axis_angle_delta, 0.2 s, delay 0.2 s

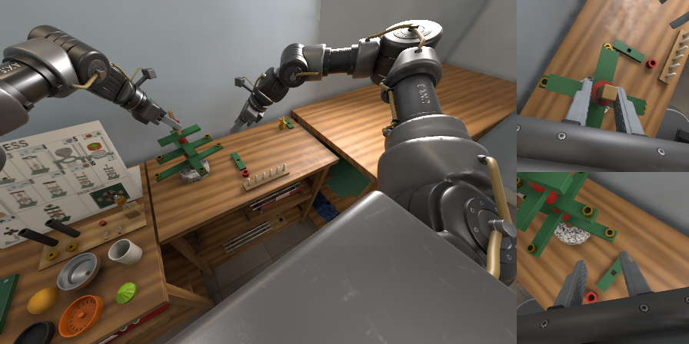R 628 -272 207, 46 45 -77, 71 -71 1, 43. L 692 -76 250, 10 -54 -84, -98 -19 0, 29. Camera 115 -42 591, 54 -35 -76, -54 -84 0

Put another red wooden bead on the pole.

right position: 0.0 0.0 0.0
left position: 0.0 0.0 -2.5; rotation: -0.21 -0.77 0.60 0.2; gripper: 1.8
